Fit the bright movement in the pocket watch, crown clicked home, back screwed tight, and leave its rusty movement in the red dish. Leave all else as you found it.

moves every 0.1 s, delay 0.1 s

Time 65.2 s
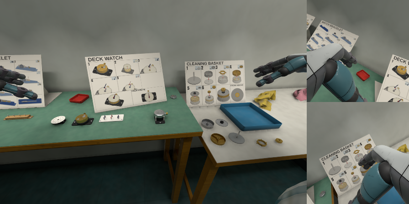C532 R608543367434562543553498585119t521486652i530630654m506630655e653610266 L398542340544561566576514437119t521513652i530370654m506370654e383611224

hold
Lt500497501i500503501m500504500
L500500500500499500500t500493501i500507501m500507500
Lt500490501i500510501m500510500
Lt500489500i500510500m500511500
Lt500490500i500510500m500511500
Lt500490500i500510500m500511500
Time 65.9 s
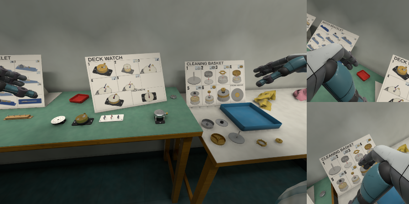C532 R608543367434562543553498585119t521486652i530630654m506630655e653610266 L398542340543561567577514438095t522500653i530384655m506384654e383611225

Lt500489500i500510500m500511500
Lt500489500i500510500m500511500
L502500501t500489500i500511500m500511500
L506499504500502501500t500497500i500501500m500501500
L514499509499505503500t500502500i500500499m500501500
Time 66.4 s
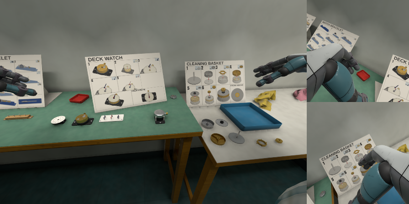C532 R608543367434562543553498585119t521486652i530630654m506630655e653610267 L399542341543561566576515437065t522485653i530399655m506399655e383610225

L524499515499508504500t499500500i500502500m500502500e499491511
L534499520499511505500t500496500i500505500m500505500e500488515
L542499524499514507500i500505500e501485520
L551499526499517508500i500502500m500501500e502482524
L559500527498519510500t501487499i500508499m500505499e503478527
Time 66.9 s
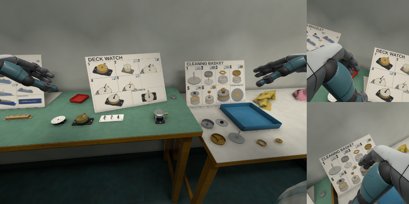C532 R608543367434562543553498585119t521486652i530630654m506630655e653610267 L419542351549568554558521421060t522483653i530403655m506402655e384603235

L565501527498520511500t500499500i500501500m500501500e504475529
L570504527498522512500t500501500i500499500e504472531
L573507525499523513500e505469531
L575510522499524514500m500499500e507466532
L574513518499524514500e509464531
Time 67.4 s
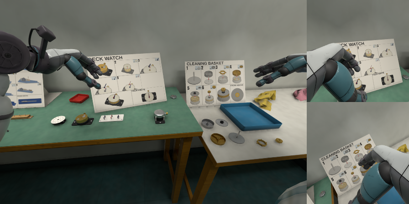C532 R608543367434562543553498585119t521486652i530630654m506630655e653610267 L455545364548582531517526405057t522481653i530403654m506403654e386587251

L572517515498523514500e510462530
L568520513498522515500e511460529
L562524510499521515500e512460527
L554527508499520514500e512461524
L546528507498518513500e512461521
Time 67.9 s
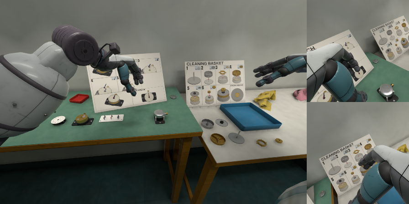C532 R608543367434562543553498585119t521486652i530630654m506630655e653610266 L489558369532594511472521406057t522481653i530403654m506403654e392566266

L538528506498516513500e513462519
L531527505499515512500e514464517
L523526505499513511500e513467514
L516524505499510510500e512470511
L511521505499508509500e511473509
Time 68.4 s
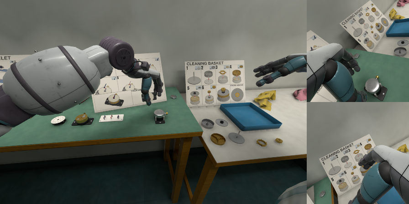C532 R608543367434562543553498585119t521486652i530630654m506630655e653610266 L503572372511599502446508416057t522481653i530403654m506403654e399547275

L507517505499507508500e509477507
L504514504500506506500e507482505
L502511503500504504500e505486503
L501506502500502503500e504490502
L500503501e502496501
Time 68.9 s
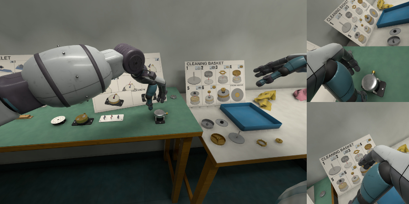C532 R608543367434562543553498585119t521486652i530630654m506630655e653610266 L505579374501600501438501422057t522481653i530403654m506403654e403538278

hold
hold
L506510498
L512519496
L513522496
L509518498
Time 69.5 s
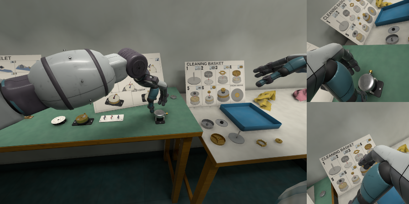C532 R608543367434562543553498585119t521486652i530630654m506630655e653610266 L508585373501600501438501422057t522481653i530403654m506403654e404541279

L504515498
L501511499e501503501
L500506500
hold
hold
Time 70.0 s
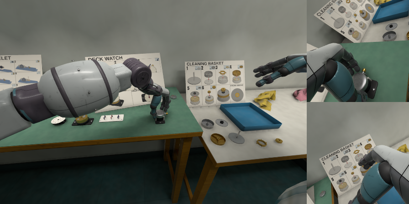C532 R608543367434562543553498585119t521486652i530630654m506630655e653610266 L509591373501600501438501422057t522481653i530403654m506403654e405543279

hold
Lt500496500i500503500m500503500
L500499499t500495500i500505500m500505500
Lt500495500m500505500
Lt500496500i500505500m500505500
Lt500496500i500505500m500505500
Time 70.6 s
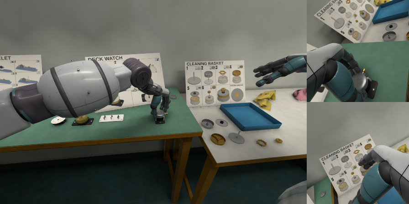C532 R608543367434561543553498585119t521486652i530630654m506630655e653610266 L509590372501600501438501422047t522477653i530408655m506409655e404543279

Lt500501500i501500500m499500500
Lt500495499i500502499m500501499
Lt500489498i500505499m500502499
Lt501485498i499508499m501504499
Lt501487498
Lt500486498i500509499m500506499
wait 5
L500500501500492500500e501503501
L501500501500478500500
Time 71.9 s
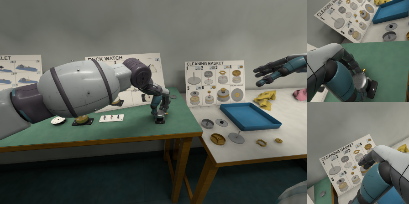C532 R608543367434562543553498585119t521486652i530630654m506630655e653610267 L509590373501600501439501421044t522475653i530410655m505410654e405544279

L501500501500467500500
L501499501500461500500t504486498
L501500501500457501500
L501500501500455501500t508486498e529485516
L501500501500450501500
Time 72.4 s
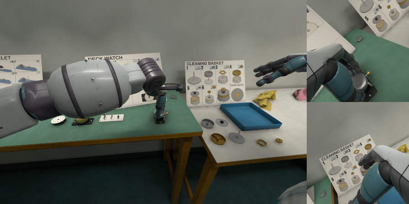C532 R608543367434562543553498585119t521486652i530630654m506630655e653610267 L510590373501600500500500400044t519475653i531411655m505411654e413538284

L501500501500446501500e549490523
L502500502500444502500e556490523
L502500501500447502500e557483520
L501500500500466502500
L501500500e517493505
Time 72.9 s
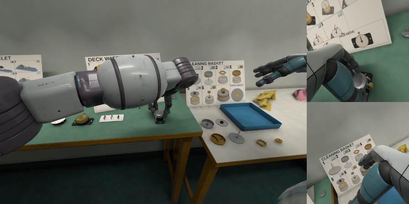C532 R607543367434562543553498585119t521486652i530630654m506630655e653610266 L509590373501600501581500441044t522475653i530410655m505410655e435533293

Le507495502
L501500500499500501500
hold
Lt501490498i499507498m501503499
Lt500497500i500502500m500501500
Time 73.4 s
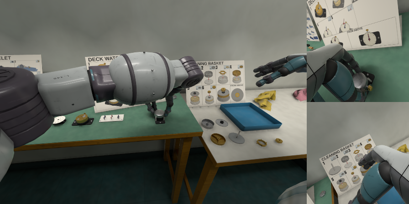C532 R608543367434562543553498585119t521486652i530630654m506630655e653610267 L509590373499600500583501445044t522475653i530409655m506410655e437532294

Lt500501500i501500500m499500500
Li501500500m500499500
Lt501501500i500499500
Lt501501500m501499500
Lt500503500i499497500m500497500
Lt500506500i499494500m500494500
Lt499505500
Lt499503500i500498500
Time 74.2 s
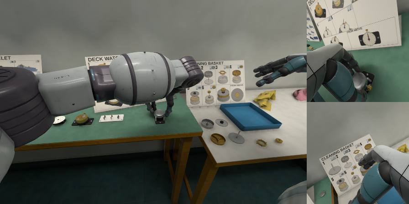C532 R608543367434561543553498585119t521486652i530630654m506630655e653610267 L510590373499600500583501444057t522481653i530403655m505403655e437532294

Lm501500500
hold
L500499501
L500495502497500501500
L501491503493500502500
L505490500488500503500e523482504
L509491497486500504500e528476503
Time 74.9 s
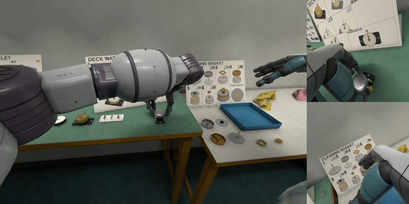C532 R608543367434562543553498585119t521486652i530630654m506630655e653610267 L510588374498600493583498445058t522482653i530403655m506403655e442528295

L511493493488499504500e528484504
L510498491490499503500e522495504
L507503494494500502500
L502505496498501501500
L497505491499506500500i500505500
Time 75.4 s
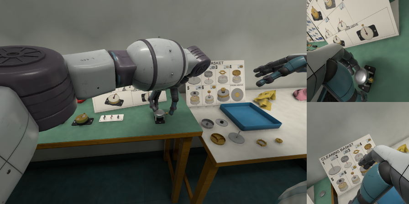C532 R608543367434562543553498585119t521486652i530630654m506630655e653610267 L514585370492597477584494446060t522482653i530399655m506403655e451523296

L493505485499511499500
L494505481499514499500i499508499
L498504480499514499500i500511499
L504504482498514498500i500513499
L510503485498515498500i501514499
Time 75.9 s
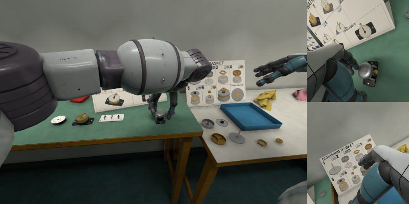C532 R608543367434561543553498585119t521486652i530630654m506630655e654610267 L511586363486597480571496430062t521482653i528395655m506403655e440521293

L514503490498515498500i502516499e491496497
L516503496498516498500i505515499e495496498
L512503502498515499500e496500499
L508503505499515499500i502502500e494503499
L502500509500514499500i500494501e491510499
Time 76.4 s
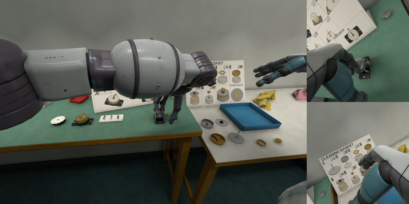C532 R608543367434561543553498585119t521486652i530630654m506630655e653610266 L516587360481597482551494414054t521482653i530412653m506403655e438521292

L498499511500514499500i499492501
L493500513500514499500i499492501
L488501513500514499500i500490501
L483502510500514499500i500489502
L479503506500513500500i499489502
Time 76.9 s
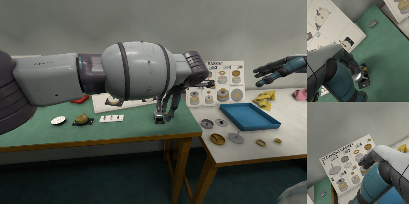C532 R607544367434561543553498585119t521486652i530630654m506630655e653611266 L513586367478597487526493404056t521482653i530407654m506403655e430524291

L478504500500513500500i499492501
L479505495499514500500
L482505491499514500500
L485505488499513500500i500501500e474500487
L491504486498513500500i501504500
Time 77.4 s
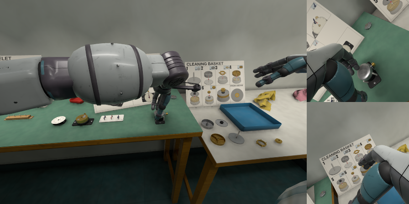C532 R608544367434561543553498585119t521486652i530630654m506630655e653611266 L504586365476597495501495400062t521482653i529395655m506403655e415524284

L496504485498514500500i501508500
L502504487498514500500i502510500
L506504489498514500500i502511500
L509504494497514500500i502510499
L510504499497515500500i502509499
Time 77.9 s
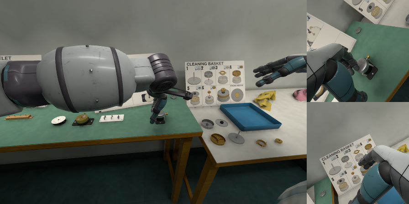C532 R608543367434561543553498585119t521486652i530630654m506630655e653610267 L504586360475597502476495403060t521482653i529399655m506403655e408526280

L509504505498515500500
L507503510499514500500e502504502
L504503513499514500500e502504502
L500502516499514500500i501496501e500506501
L494502517499514500500i501493502e495509498
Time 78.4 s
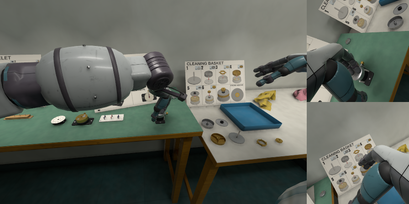C532 R608543367434561543553498585119t521486652i530630654m506630655e653610267 L507585364475597507451494413054t521482653i531411653m506403655e408528280

L490503516500513500500i500492502e492509496
L490504511500508500500i499491501
Li499493501
Li499495500
hold
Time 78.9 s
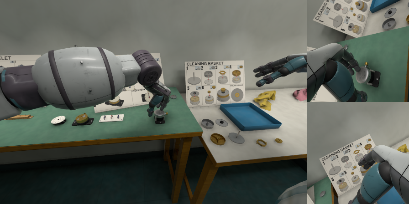C532 R608543367434561543553498585119t521486652i530630654m506630655e653610267 L505585370478597511438494421058t521482653i530403655m506403655e406531279

Li499496500
L498504501
L494504503
L489504504
L486504501
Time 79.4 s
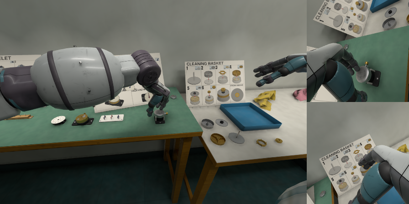C532 R608543367434561543553498585119t521486652i530630654m506630655e653610267 L503585370478597511439494421059t521482653i529401654m506403655e404531278

L486504497
L488504493
L491504492i501503501
L497501495498500500500i501506501
L503498500497500498500i502508500
